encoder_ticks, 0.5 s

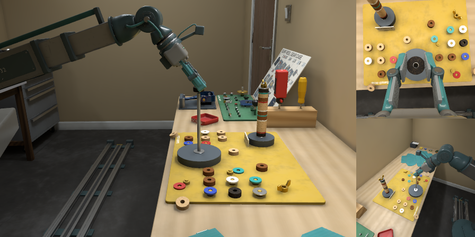R joints 20 107 65 106 0 -70 0, 747 -252 245, 57 -21 -80, -34 -94 1, 29. Torso joints 554. Base. Camera 448 -1092 424, 25 92 -30, 96 -27 -3
2274,3263,65,106,2047,1255,2044,29,554,0,0,2048

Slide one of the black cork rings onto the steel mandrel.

2274,3216,60,100,2047,1301,2044,22,554,0,0,2048
